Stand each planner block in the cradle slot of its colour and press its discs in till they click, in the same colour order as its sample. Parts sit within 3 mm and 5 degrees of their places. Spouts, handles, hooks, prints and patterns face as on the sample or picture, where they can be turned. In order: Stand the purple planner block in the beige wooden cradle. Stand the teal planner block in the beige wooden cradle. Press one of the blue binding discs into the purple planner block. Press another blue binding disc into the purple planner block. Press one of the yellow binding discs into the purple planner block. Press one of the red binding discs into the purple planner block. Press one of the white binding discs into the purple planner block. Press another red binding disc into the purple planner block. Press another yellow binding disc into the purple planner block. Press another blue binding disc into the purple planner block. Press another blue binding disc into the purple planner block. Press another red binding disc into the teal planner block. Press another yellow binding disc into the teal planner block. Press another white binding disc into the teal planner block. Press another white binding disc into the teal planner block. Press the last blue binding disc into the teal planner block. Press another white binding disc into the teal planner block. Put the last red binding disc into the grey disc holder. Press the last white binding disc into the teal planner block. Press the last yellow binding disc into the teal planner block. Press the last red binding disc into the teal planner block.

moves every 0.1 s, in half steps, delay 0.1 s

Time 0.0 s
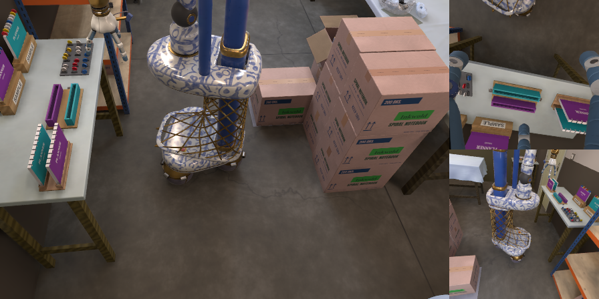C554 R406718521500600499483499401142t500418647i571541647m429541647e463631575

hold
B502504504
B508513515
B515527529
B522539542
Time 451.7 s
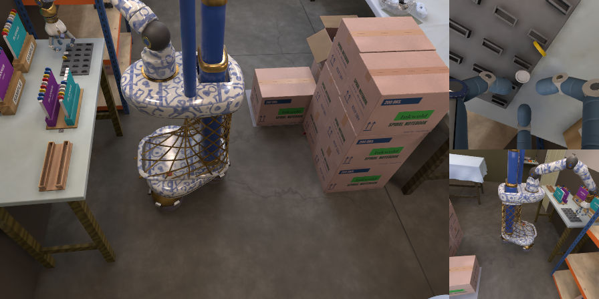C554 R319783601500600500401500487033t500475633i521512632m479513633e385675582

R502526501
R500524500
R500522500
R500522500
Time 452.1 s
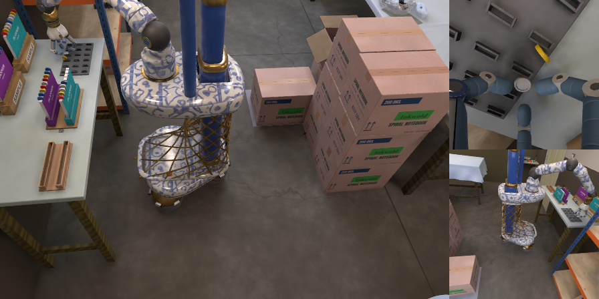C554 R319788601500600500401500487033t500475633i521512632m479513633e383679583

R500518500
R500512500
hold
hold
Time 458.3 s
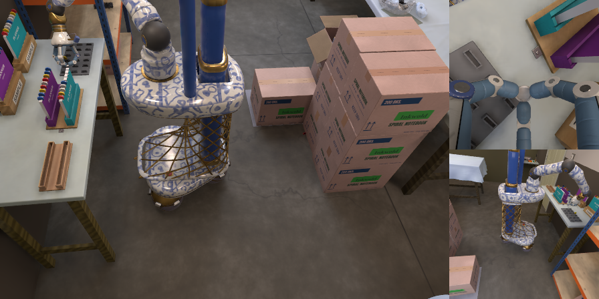C554 R335777561508580441419470449017t500484632i513509633m483509631e397680598

R514488483476500498500
R516486484475500495500
R514486487475500495500
R513484489474500497500
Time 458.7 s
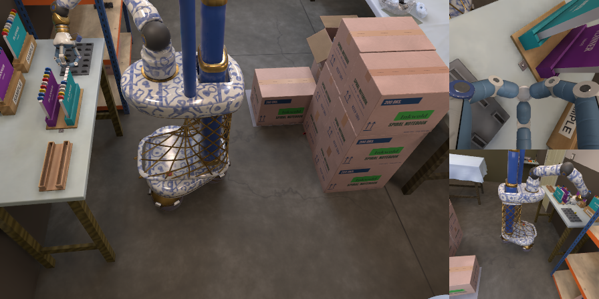C554 R338774557509569428418464455017t500484632i513509633m483509631e399685603

R514482492476500498500
R514482492476500498500
R514482492477500496500
R512480491475500495500
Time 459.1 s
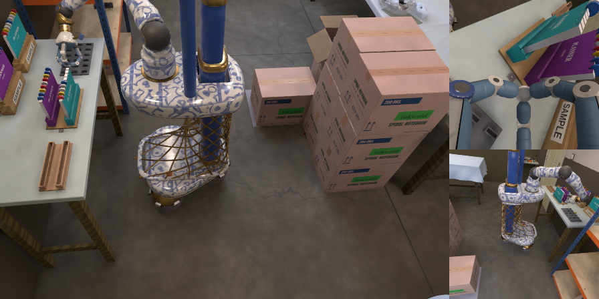C554 R341771555511555417418458462017t500484632i513509633m483509631e401690607

R513480489474500497500
R512480491474500497500
R512478491476500498500e513530517
R511474488477498496500m503499499e511528513
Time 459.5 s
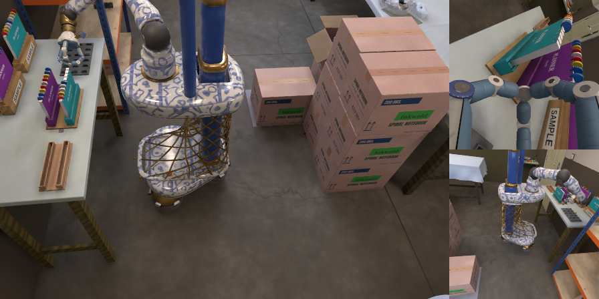C554 R343766552512539409416454470017t500484632i513509633m483509631e404696610

R512472486477498496500
R511472485475498495500
R509472484474498497500m503499498
R506470485474498497500
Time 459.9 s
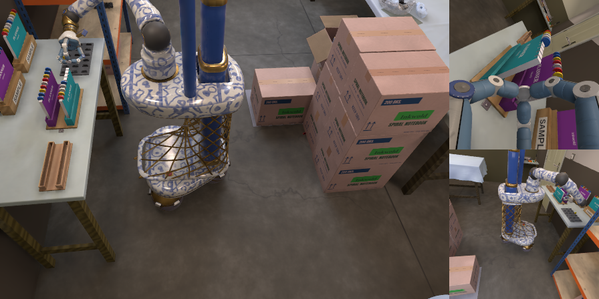C554 R346760550514524404416452476017t500484632i513509633m484509632e406701612

R508470486476498498500
R509472484477500496500
R507478483477500496500
R505484482479498497500
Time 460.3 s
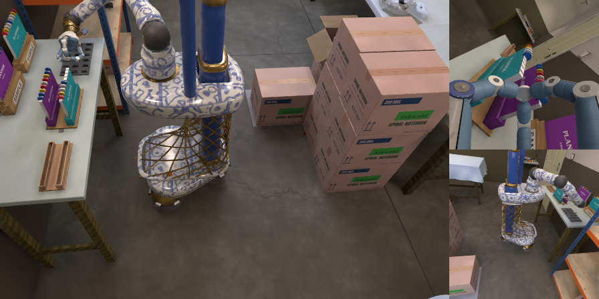C554 R347753546515506401415450484017t500484632i513509633m484509631e407705614

R506486478485498498500
R508488470492500498500
R506492465
R506498462
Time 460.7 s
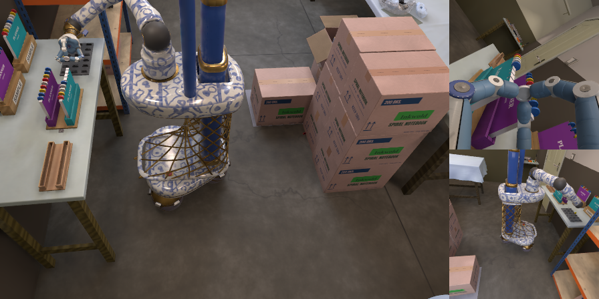C554 R349750542515495401414450489017t500484632i513509633m484509631e407709614

R507502460m503498498
R505506464
R502512476
R502516488
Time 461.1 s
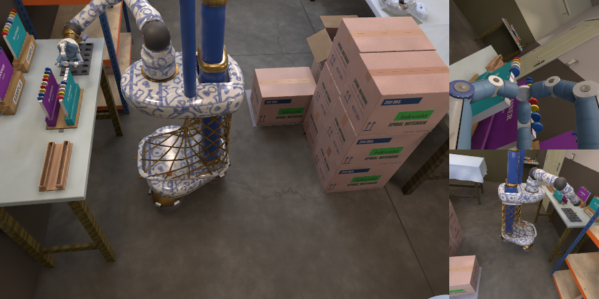C554 R350750534515495401414451489017t500484632i513509633m484509631e406708614

R501512494
R501504498
hold
hold
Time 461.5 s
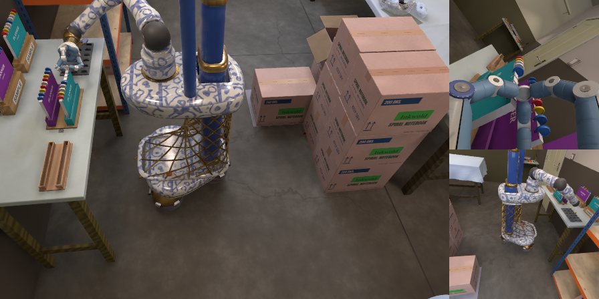C554 R350753532515495401414451489017t500484632i513509633m484509631e405710613

hold
R500500500499500502500
hold
R500500500501500503500
R500500500501502503500
hold
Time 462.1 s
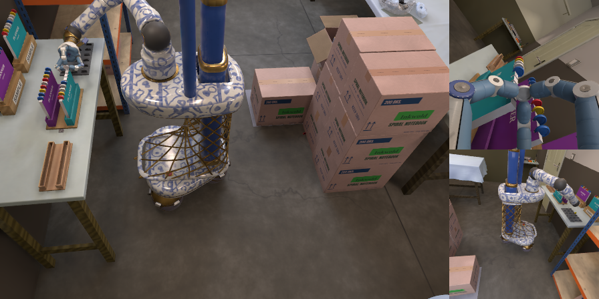C554 R350753532515495401414450489017t500484632i513509633m484509631e405710613

R500500500499502502500
hold
R500500500501500503500
R500500500500500504500
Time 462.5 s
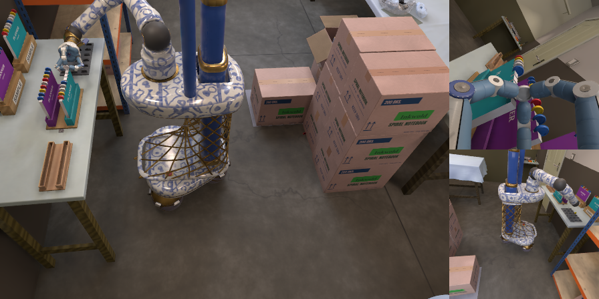C554 R350753532514495401415448491017t500484632i513509633m484509631e406710614

R500502500
R500506500
R500510500
R500512500
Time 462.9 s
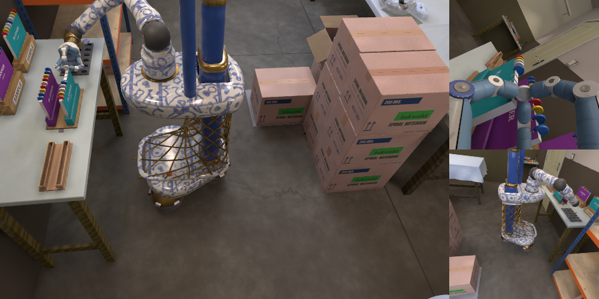C554 R350753532514495401416447491017t500484632i513509633m484509631e406711614

R500510500
R500506500
hold
hold
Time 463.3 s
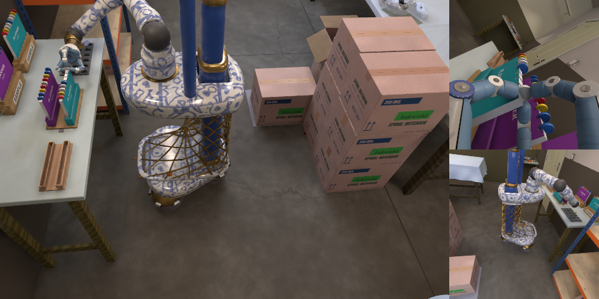C554 R350755532514495401416447491017t500484632i513509633m484509631e405712614

Ri498499499m502499499
Rt500501500i499500500m501500500
R500500500t500499500i501500500m499500500
Rt500498500i501501500m499501500
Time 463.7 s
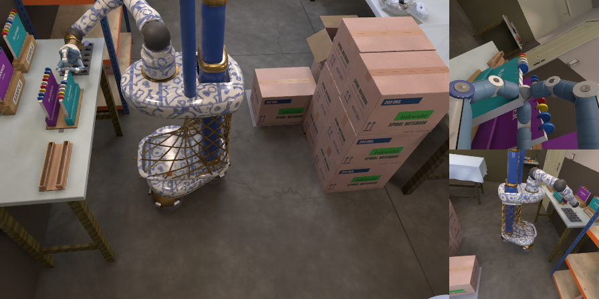C554 R350755532514495401416447491017t500484632i513509633m484509631e405712614

Rt500497500i502501500m498501500
R500500500t500497500i504502500
Rm499500501
Rt500498501m500500501
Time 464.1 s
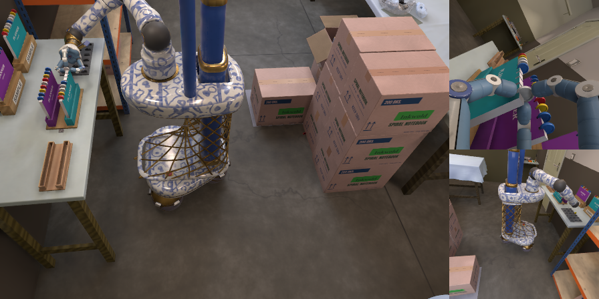C554 R350755532514495401416447491023t500481632i516510633m482510631e405712614

Ri501500500
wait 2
Rt500495500i505502500m496503501
hold
Rm496502500
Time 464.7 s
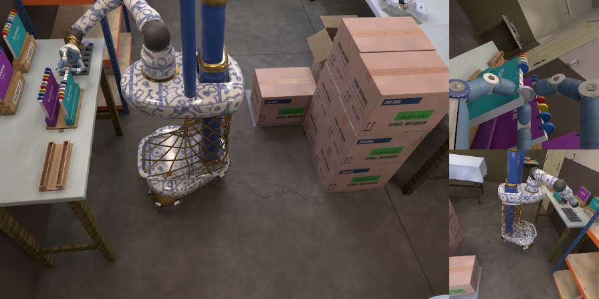C554 R350755532514495401416447491029t500477633i519511633m481511633e405712614

hold
hold
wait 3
R498500512
R498500524
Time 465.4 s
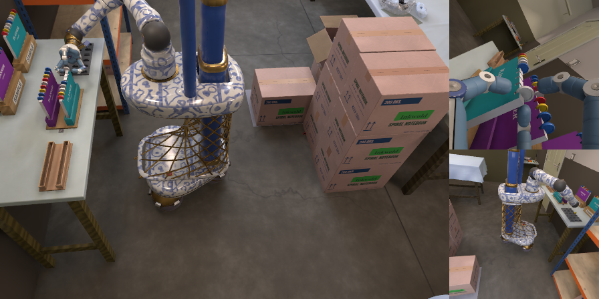C554 R350755532514495401416447491035t500475633i522513633m478512633e405712614

R497500533
R496500535
R494496535
R494492534
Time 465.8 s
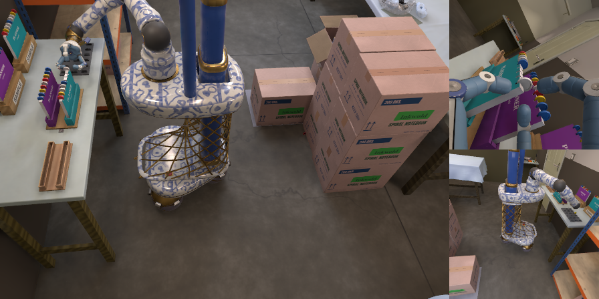C554 R349755539514495401416447491035t500475633i522513633m478512633e406712614

R496492523505498503500
R498492511509496508500
R498492503515492511500
R499492502518488513500
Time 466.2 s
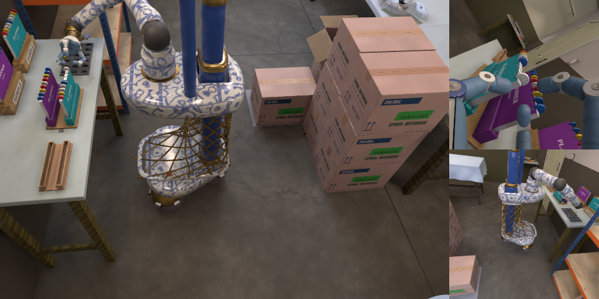C554 R349754543516500401418444487035t500475633i522513633m478512633e406710614

R499490502522486517500
R497488501526486519500
R498488499528484520500
R498488499529484521500
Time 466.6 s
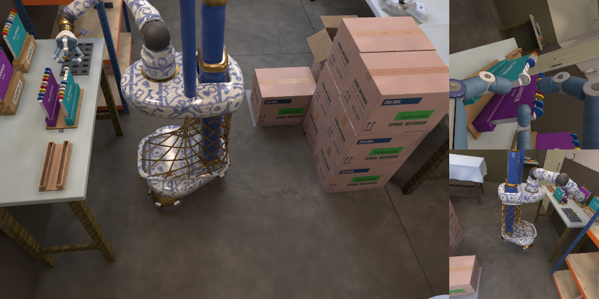C554 R349752543524519405427439469035t500475633i522513633m478512633e404701612

R498488499529484521500
R499486497529484521500
R500484496528484520500
R500484496528484520500e501448478
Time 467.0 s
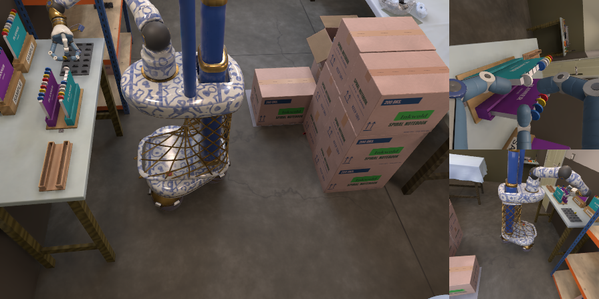C554 R348751543530542414442437448035t500475633i522513633m478512633e402689607

R500484496528484520500
R500486496529484521500
R500486496529484521500
R500486496528484520500
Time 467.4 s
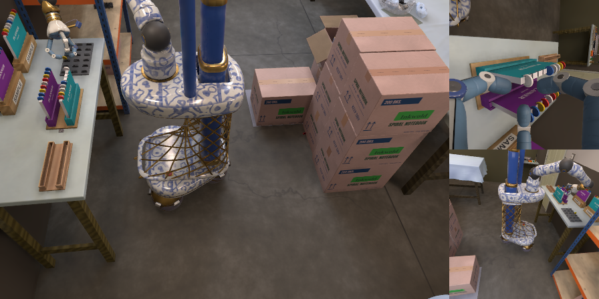C554 R349748543531563429458442430035t500475633i522513633m478512633e402678602

R500484496528484520500
R500486496528484520500
R503486495529484521500
R501488494529484521500
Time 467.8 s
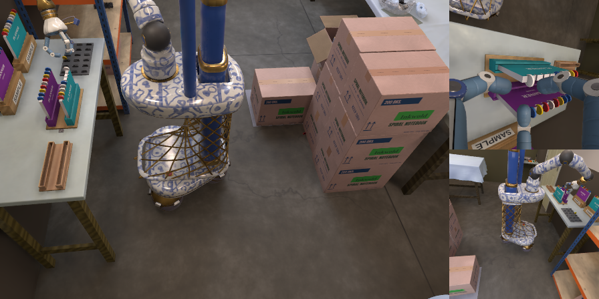C554 R349746542528580447475452416035t500475633i522513633m478512633e404667595

R501488494528484520500
R501490494528484520500
R501490494528484520500
R502490492529484521500
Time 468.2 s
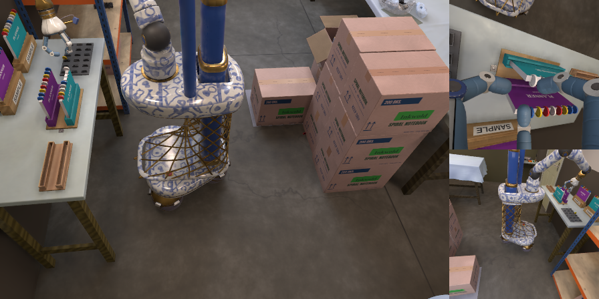C554 R349744542520592467491468406035t500475633i522513633m478512633e408656586

R502492492529484521500
R504494493529484519500
R503494495525486517500
R501494494522488517500
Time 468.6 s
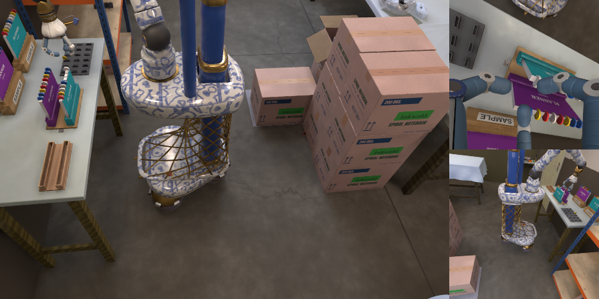C554 R349743540509599488506488401035t500475633i522513633m478512633e412647576

R502494489517490514500
R503494483511492509500
R504498472507496504500
R505502464
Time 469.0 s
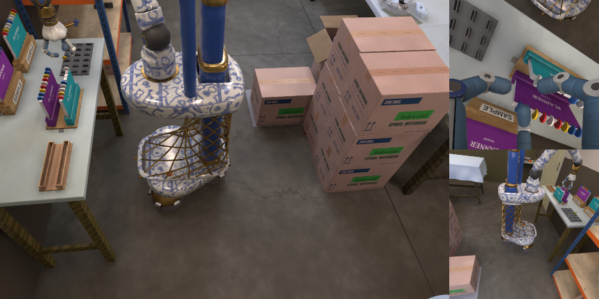C554 R349742538500600500513500401035t500475633i522513633m478512633e415642568

R505506464
R503508471e487506499
R503506483
hold
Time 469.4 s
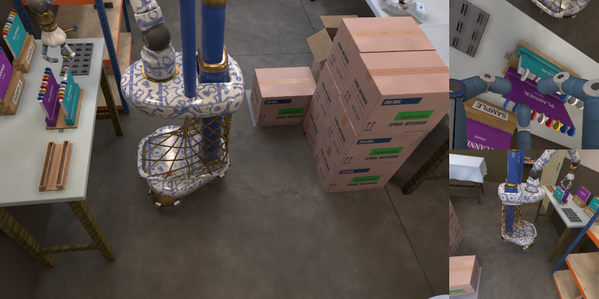C554 R350743531500600501513501401035t500475633i522513633m478512633e413642565

hold
hold
Rt500499500
Rt500493506i506503506m494504506
Rt500478513i521512513m479512514
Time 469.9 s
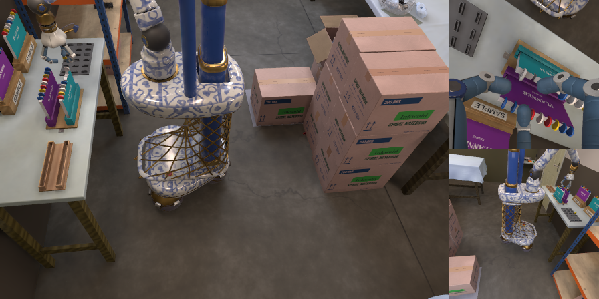C554 R350743531500600500513500401035t500474633i522513633m478513633e413642565

Rt500459515i533519515m467519515
Rt500458508i538522508m462522508
Rt500468501
Rt500482498i517510498m482510498
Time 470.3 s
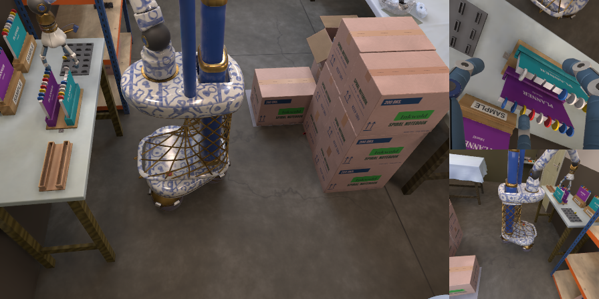C554 R350743531500600500513500401121t500431649i559534649m441534649e413642565

Rt500491498i508505498
hold
Rt500505499i499499499m502499499
R500504500t500513500i493496500m508496500
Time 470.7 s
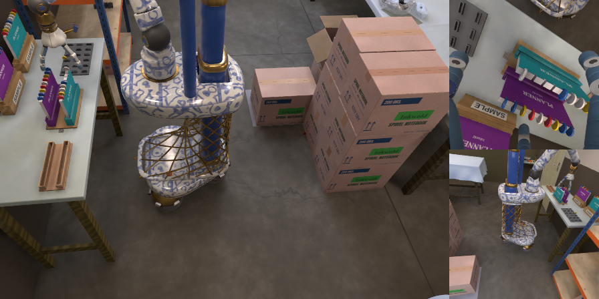C554 R350743531500600500513500401142t500418647i570540647m429541647e413642565

R500508500t500514500i490495500m510495500
R500512500t500510500i490495500m510495500
R500512500t500506500i491495500m509495500
Rt500504500i491495500m509495500
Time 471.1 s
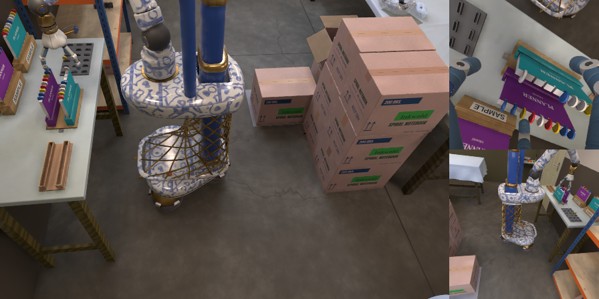C554 R350745531500600500513500401119t500434647i559534647m441534647e412643566

Rt500503500i491495500m509494500
Rt500505500i491495500m509494500
Rt500507500i491495500m509494500
Rt500508500i491494500m510495500
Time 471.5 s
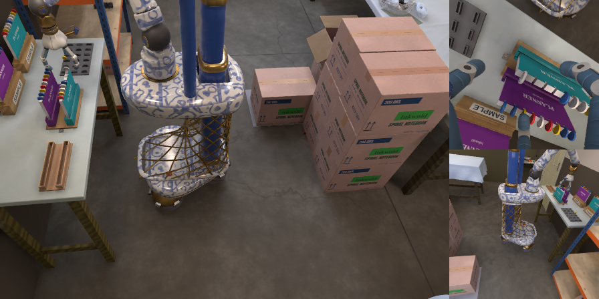C554 R350746531500600500513500401099t500439647i548528647m452528647e412643566

Rt500508500i491494500m510495500
Rt500508500i490494500m510494500
Rt500508500i490494500m510494500
Rt500507500i489494500m511494500
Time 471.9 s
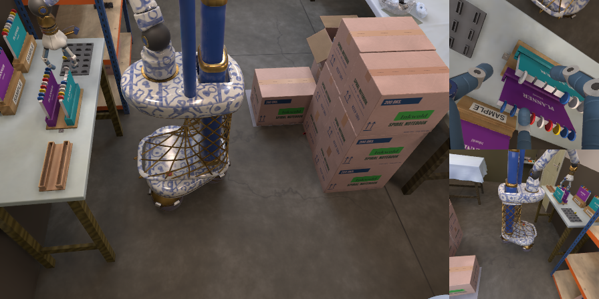C554 R350746531500600500513500401075t500449647i538522647m463521647e412643566

Rt500511500i489494500m511494500
Rt500512500i488493500m511494500
Rt500512500i488493500m511493500
Rt500513499i489494499m510494499
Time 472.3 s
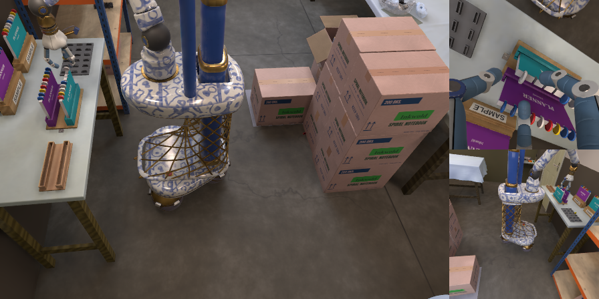C554 R350746531500600500513500401047t500462647i525514647m476514647e412643566

Rt500513499i494496499m506497499
Rt500513500i496498500m504498500
Rt500503499i495497498m504498498
Rt500511495i482490491m518489491
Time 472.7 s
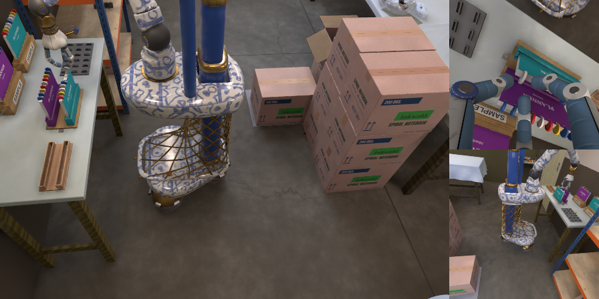C554 R350746531500600500513500401024t500478647i516509647m483510647e412643566

Rt500503500i500500499m501500500
Rt500507498i493496496m507496497
Rt500494503i509505504m492505504
Rt500498502i505503503m495503503
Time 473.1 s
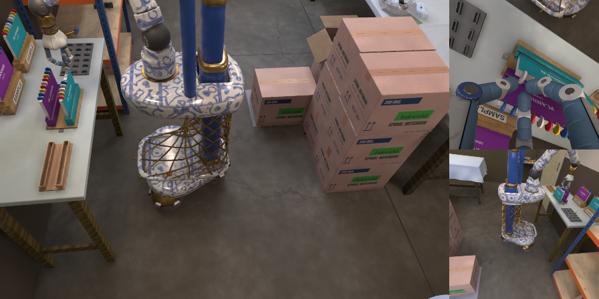C554 R350746531500600500513500401008t500484644i508505643m491505643e412643566

Rt500506498i495497498m505497497
Rt500499500i503502501m497502501
Rt500500501
Ri506504503
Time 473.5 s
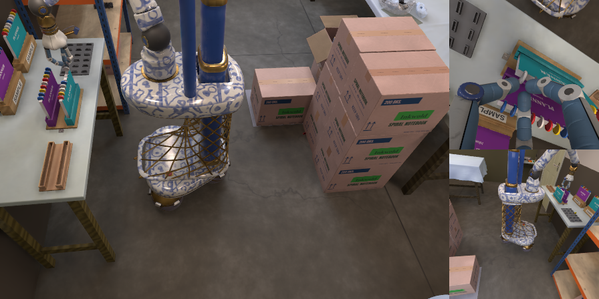C554 R350746531500600500513500401012t500483645i511506644m489506644e412643566

hold
R498504499
R498518499
R497528501
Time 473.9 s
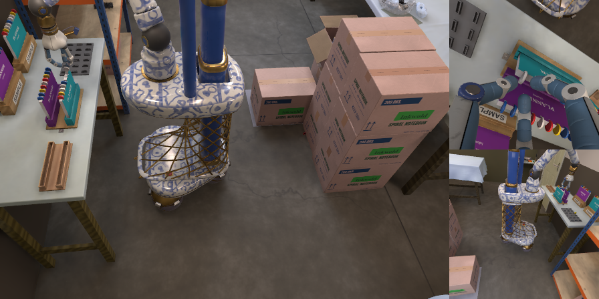C554 R350746531500600500513500401019t500482647i515509647m485509646e411643566

R498532499
R500528500
R501516498
R500504500
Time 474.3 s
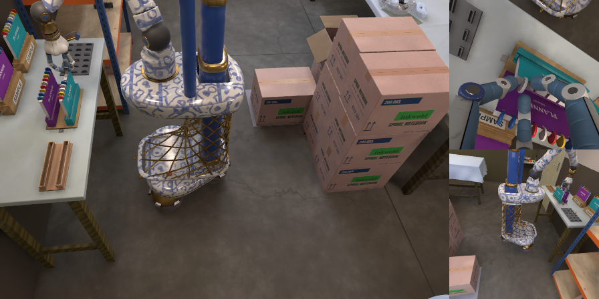C554 R350753531501600500513500401019t500482647i515509647m485509646e408645567

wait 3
R500498500
hold
Rt500503500i497498500m502499500
Rt500505500i496497500m503498500
Rt500505500i495497500m504498500
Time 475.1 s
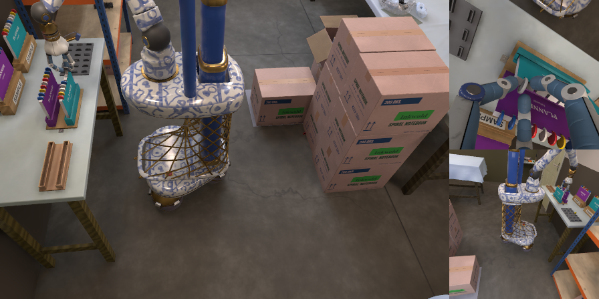C554 R350753531500600500513500401017t500483647i514508647m486509646e407645567

Rt500505500i495497500m504498500
Rt500505500i495497500m504497500
Rt500505500i495497500m504497500
Rt500502499i497498498m501499499
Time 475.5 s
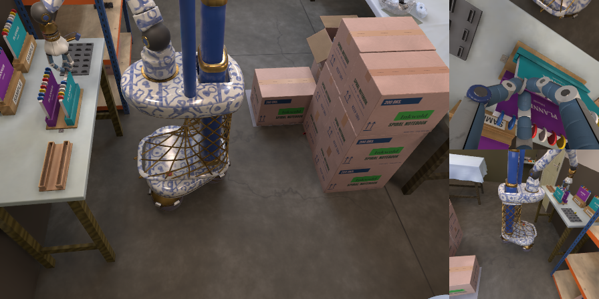C554 R350753531500600500513500401007t500489647i510506648m489507647e407645567

Rt500513492i483490488m515491489
R499500502t500525483i470482474m529483476
Rt500532476i466478464m533479467
Rt500530477
